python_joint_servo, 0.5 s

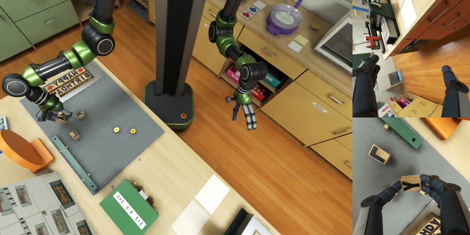R joints 49 22 72 30 -113 48, 452 -562 69, 11 -10 -99, -5 -99 10, 35, tips 0 -26 145, 12 26 147, -12 26 146. L joints 10 -12 124 0 -100 -1, 496 294 176, 77 14 -62, -61 -9 -78, 126, tips 0 75 145, 12 -74 147, -12 -74 147. Torso joints 691. Base. Camera 793 -92 869, -41 10 -91, 2 99 10
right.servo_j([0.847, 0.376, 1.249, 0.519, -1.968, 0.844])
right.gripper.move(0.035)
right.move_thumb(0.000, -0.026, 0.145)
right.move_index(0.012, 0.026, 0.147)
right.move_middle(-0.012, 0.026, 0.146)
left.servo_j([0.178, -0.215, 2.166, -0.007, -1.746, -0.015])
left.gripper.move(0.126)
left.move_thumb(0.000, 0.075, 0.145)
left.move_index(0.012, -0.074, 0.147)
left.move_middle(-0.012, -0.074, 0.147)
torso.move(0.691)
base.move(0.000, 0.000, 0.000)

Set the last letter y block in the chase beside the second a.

right.servo_j([0.841, 0.185, 1.555, 0.068, -1.956, 0.082])
right.gripper.move(0.020)
right.move_thumb(0.000, -0.017, 0.143)
right.move_index(0.012, 0.017, 0.145)
right.move_middle(-0.012, 0.018, 0.145)
left.servo_j([0.177, -0.213, 2.164, -0.007, -1.746, -0.014])
